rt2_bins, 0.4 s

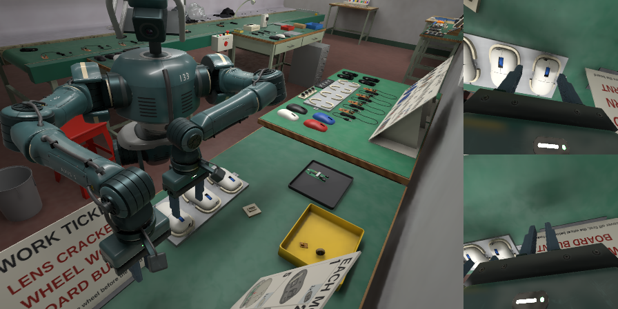R 598 -196 104, -2 -1 -100, 41 -91 0, 18. L 452 -52 88, 0 0 -100, 41 -91 0, 70. Base. Camera 931 -212 601, -71 41 -57, 46 89 7

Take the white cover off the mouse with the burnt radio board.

0 128 128 128 128 128 128 213 116 110 115 128 128 128 92 128 128 128
